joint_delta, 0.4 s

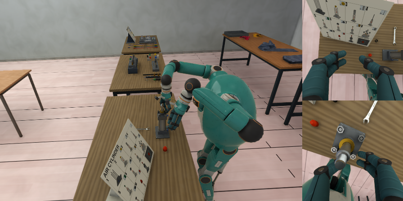R joints 106 27 -72 93 -81 92 -37, 386 62 185, 1 -1 -100, 59 -81 1, 20, tips 0 -19 146, 12 20 147, -12 17 146. L joints 130 120 -89 127 -78 93 -47, 332 422 336, 42 8 -91, 16 -99 -2, 30, tips 0 24 146, 12 -23 147, -12 -23 147. Torso joints 482. Base. Camera 286 1203 940, 15 -85 -51, -99 -15 -3

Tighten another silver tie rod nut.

R485501517503486511178501t500500500i500498500m500501500 L500500500500500500500499t500501500i500500500m500500500 B500500500
